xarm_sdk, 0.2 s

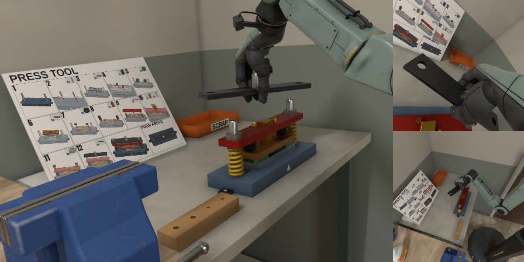R 491 230 163, 1 -11 -99, 94 33 -3, 27, tips 19 34 147, 31 81 149, 8 79 148, -13 51 67. Base. Camera -383 383 306, 97 0 -24, -2 -100 -8
arm.set_servo_cartesian([490.9, 230.3, 162.9, -178.5, 6.0, 109.4])
arm.set_gripper_position(200)
arm.move_thumb(19.2, 33.7, 147.5)
arm.move_index(30.8, 81.3, 149.0)
arm.move_middle(8.3, 78.5, 148.4)
arm.move_ring(-13.4, 51.2, 67.5)
base.move(0.0, 0.0, 0.0)

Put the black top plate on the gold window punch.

arm.set_servo_cartesian([472.9, 228.4, 167.8, -178.1, 6.3, 115.4])
arm.set_gripper_position(89)
arm.move_thumb(21.3, 51.3, 142.5)
arm.move_index(29.3, 71.4, 146.7)
arm.move_middle(8.3, 73.5, 146.4)
arm.move_ring(-13.4, 51.2, 67.4)
base.move(-0.1, 0.0, 0.0)
